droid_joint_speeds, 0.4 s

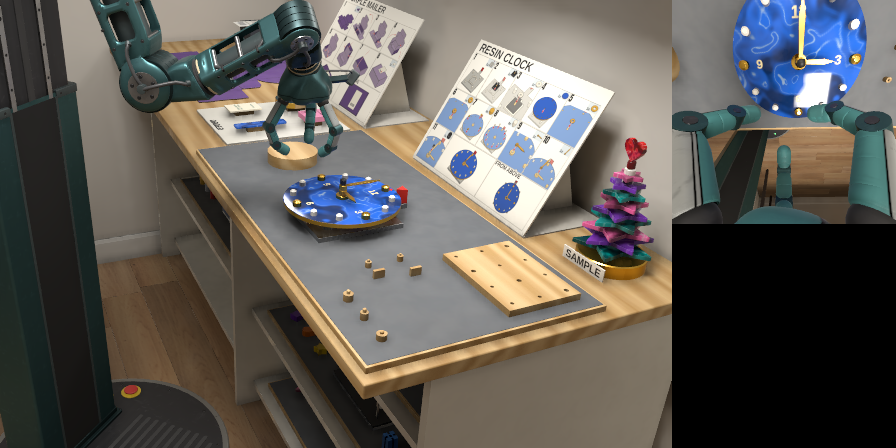R joints -14 11 110 45 -112 110, 395 159 988, 2 2 -100, 26 -96 -2, 60, tips 0 -38 145, 33 19 145, -33 19 145. Torso joints 808. Base. Camera 901 -996 1467, -32 84 -45, 93 37 4

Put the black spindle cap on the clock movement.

[-0.34, -0.11, 0.15, 0.02, -0.05, 0.00, 0.59, 0.000, 0.000, 0.000, 0.000, 0.000, 0.000, 0.000, 0.000, 0.000, 0.000, 0.000, 0.000, 0.000]
